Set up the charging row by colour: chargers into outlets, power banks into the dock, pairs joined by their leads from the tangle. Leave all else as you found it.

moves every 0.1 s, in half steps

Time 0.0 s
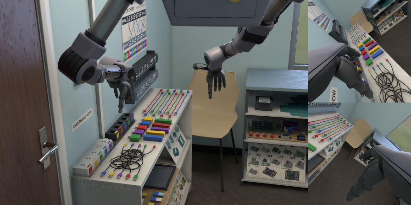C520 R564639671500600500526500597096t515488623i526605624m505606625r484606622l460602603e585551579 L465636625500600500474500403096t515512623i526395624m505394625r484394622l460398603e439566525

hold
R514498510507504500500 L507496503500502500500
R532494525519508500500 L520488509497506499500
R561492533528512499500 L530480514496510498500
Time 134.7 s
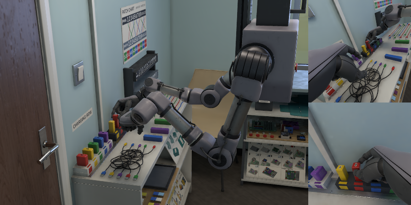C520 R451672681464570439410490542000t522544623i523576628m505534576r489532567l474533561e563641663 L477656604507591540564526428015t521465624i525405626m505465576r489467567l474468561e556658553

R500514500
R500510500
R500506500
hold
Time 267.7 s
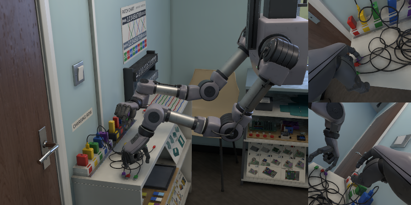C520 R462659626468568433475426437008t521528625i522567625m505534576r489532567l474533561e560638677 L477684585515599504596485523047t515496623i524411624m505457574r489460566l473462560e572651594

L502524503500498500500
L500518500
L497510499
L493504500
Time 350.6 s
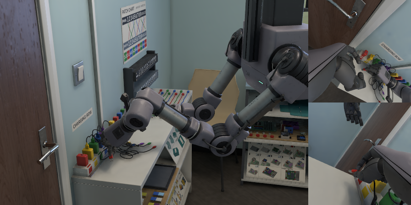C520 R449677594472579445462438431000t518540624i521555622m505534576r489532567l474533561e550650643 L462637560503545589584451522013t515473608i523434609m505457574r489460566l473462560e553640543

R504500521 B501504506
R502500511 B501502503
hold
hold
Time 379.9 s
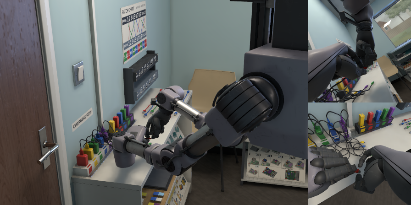C520 R492672616478586454458534584009t516529608i522563609m505543574r489540566l473538559e568641561 L486670614526557578488582444000t521461625i521447620m505466576r489467567l474467561e514634504

R527486521
R537478529
R533478526
R518488514
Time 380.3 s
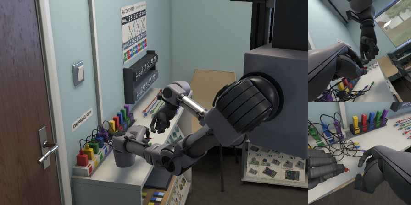C520 R498669621478586454458534584009t516529608i522563609m505543574r489540566l473538559e572642565 L486670614526557578488582444000t521461625i521447620m505466576r489467567l474467561e514634504

hold
hold
hold
hold
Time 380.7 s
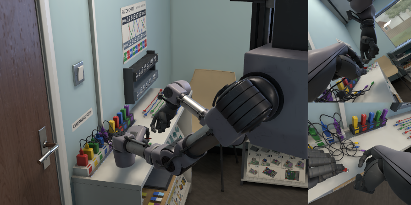C520 R498668621478586454458534584009t516529608i522563609m505543574r489540566l473538559e572642565 L486670614526557578488582444000t521461625i521447620m505466576r489467567l474467561e514634504

hold
R513486518
R528468534
R533450541495500503500
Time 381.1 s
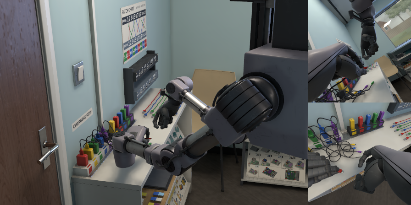C520 R502664626478586454458535584009t516529608i522563609m505543574r489540566l473538559e574641569 L486670614526557578488582444000t521461625i521447620m505466576r489467567l474467561e514634504

R523442526489498505500
R493448488480496506500
R459460450472494508500
R443472427470492509500
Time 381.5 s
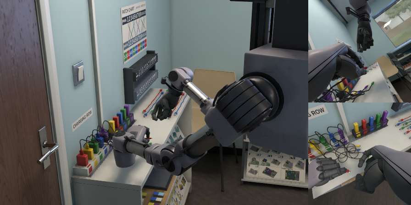C520 R499654621476576440453545576009t516529608i522563609m505543574r489540566l473538559e573638574 L486670614526557578488582444000t521461625i521447620m505466576r489467567l474467561e514634504

R438476421472492508500
R443478420474492504500
R443478420475492506500
R446478418477492505500
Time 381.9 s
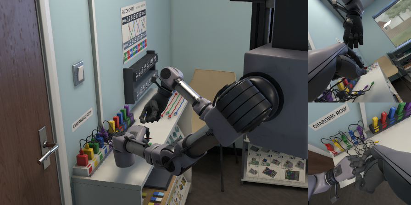C520 R488649606476565427448555566009t516529608i522563609m505543574r489540566l473538559e565635569 L486670614526557578488582444000t521461625i521447620m505466576r489467567l474467561e514634504

R448476417476492503500
R453474421478492502500
R457474423479492501500
R465478432482492502500
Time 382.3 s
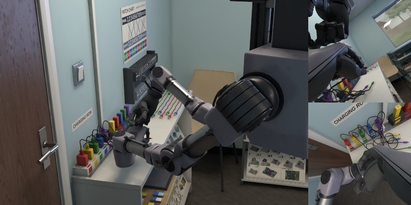C520 R477643586481550416443564551009t516529608i522563609m505543574r489540566l473538559e558631562 L486670614526557578488582444000t521461625i521447620m505466576r489467567l474467561e514634504

R474482448487494501500
R486488471491496501500
R495496489
R500500500
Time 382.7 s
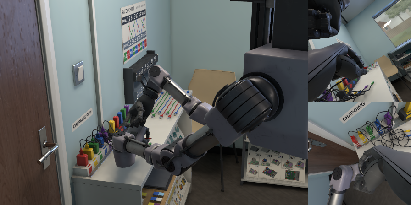C520 R474641580483546413441566546009t516529608i522563609m505543574r489540566l473538559e556630559 L486670614526557578488582444000t521461625i521447620m505466576r489467567l474467561e514634504

hold
B500499500
B503492502
B509480504
B515466507
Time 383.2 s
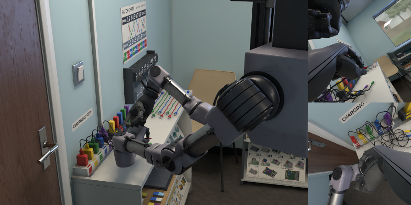C520 R475641582483545412441566546009t516529608i522563609m505543574r489540566l473538559e557630563 L487670616526557578488582444000t521461625i521447620m505466576r489467567l474467561e515634507

B520454509
B523447510
B524445510
B522450510
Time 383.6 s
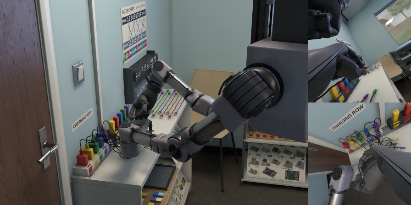C520 R479640603485546412440566545009t516529608i522563609m505543574r489540566l473538559e561630584 L490670636524557579490582444000t521461625i521447620m505466576r489467567l474467561e521634527

B519457509
B515467507
B509481504
hold
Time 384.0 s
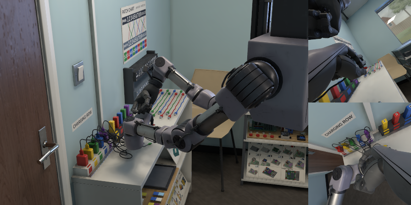C520 R481640616487546412439566543009t516529608i522563609m505543574r489540566l473538559e563630599 L491669650522557579491582444000t521461625i521447620m505466576r489467567l474467561e524634541

hold
hold
hold
hold
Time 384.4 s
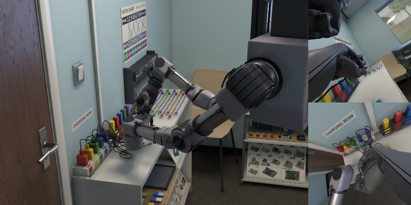C520 R480641615487546412439566543009t516529608i522563609m505543574r489540566l473538559e563630598 L490670649522557579491582444000t521461625i521447620m505466576r489467567l474467561e524634541

hold
hold
hold
hold
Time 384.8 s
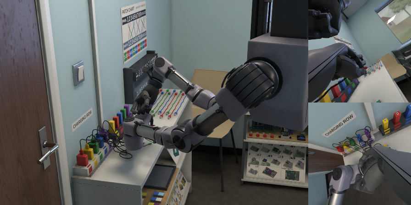C520 R480640615487546412439566543009t516529608i522563609m505543574r489540566l473538559e563630598 L490670649522557579491582444000t521461625i521447620m505466576r489467567l474467561e524634541

hold
L501500497
L500500496 B501499500
L500500496 B501498500
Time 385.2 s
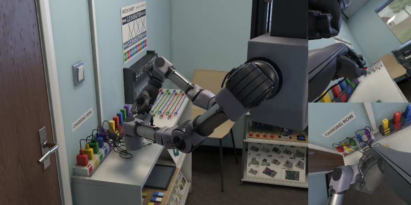C520 R480641615487546412439566543009t516529608i522563609m505543574r489540566l473538559e563630599 L491670649522557579491582444000t521461625i521447620m505466576r489467567l474467561e525635541

L498498497 B501497501
L500500496 B501497501
L500502493 B501496501
L500500493 B502496501
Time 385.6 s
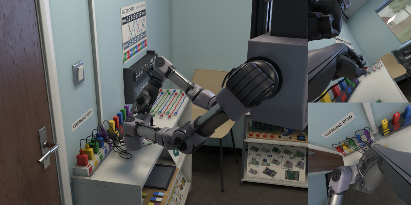C520 R480641616487546412439566543009t516529608i522563609m505543574r489540566l473538559e563630600 L490670649522557579491582444000t521461625i521447620m505466576r489467567l474467561e526636541

L500498493 B502496501
L499500491 B502495501
L498500489 B502494501
L501500490500502500500 B502494501
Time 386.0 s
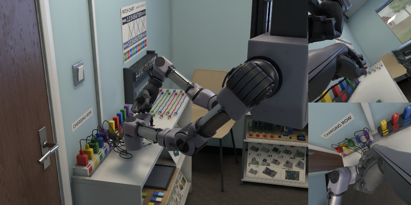C520 R481640618488546412439566543009t516529608i522563609m505543574r489540566l473538559e563630602 L490670648522557579491582444000t521461625i521447620m505466576r489467567l474467561e527638541

L498500489 B503494501
L496500486 B503493501
L498500485 B503493501
L500500488 B503492501
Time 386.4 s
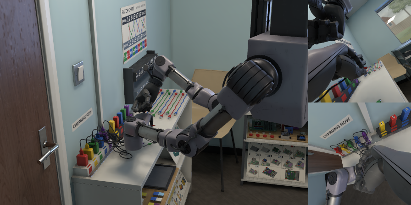C520 R481640621488546412439566543009t516529608i522563609m505543574r489540566l473538559e564630605 L490669649522557579491582444000t521461625i521447620m505466576r489467567l474467561e529640542

L500502486 B503492502
L498500485 B504491502
L497500483500502500500 B504491502
L497500483 B504490502
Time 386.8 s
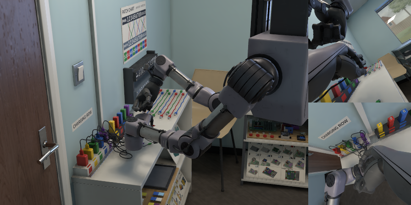C520 R482641624488546412438566542009t516529608i522563609m505543574r489540566l473538559e564630609 L490670648522557579491582444000t521461625i521447620m505466576r489467567l474467561e531642544

L498498482 B504490502
L499500479 B504489502
L499500479 B505489502
L496500479 B505489502
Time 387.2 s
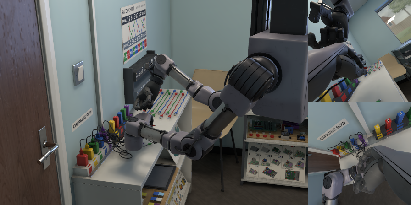C520 R482641628489546412438566542009t516529608i522563609m505543574r489540566l473538559e565630613 L491670648522557579491582444000t521461625i521447620m505466576r489467567l474467561e533644545

L497500481500502500500 B505489502
L498500478 B505488502
L500500477 B505487503
L498500478 B505487503
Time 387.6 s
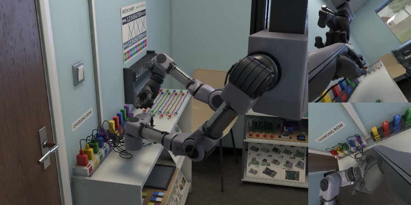C520 R483640632490546412438566542009t516529608i522563609m505543574r489540566l473538559e566630618 L491670648522557579491582444000t521461625i521447620m505466576r489467567l474467561e535646546

L495500477 B505487502
L497500476500502500500 B505487502
L497500473 B506486503
L498500475 B506486503
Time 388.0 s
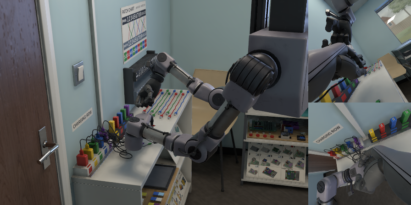C520 R484641637490546412437566541009t516529608i522563609m505543574r489540566l473538559e567630624 L491670648522557579491582444000t521461625i521447620m505466576r489467567l474467561e537648548

L497500476 B506486503
L496500474500502500500 B506485503
L496500472 B506485503
L497500473 B506485503
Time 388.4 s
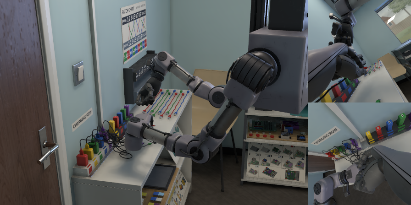C520 R484640643491546411437566541009t516529608i522563609m505543574r489540566l473538559e567630630 L490669648522557579491582444000t521461625i521447620m505466576r489467567l474467561e539650550

L497502473 B506485503
L496500472502502499500 B507484503
L496500472 B507484503
L495500470500502500500 B507484503
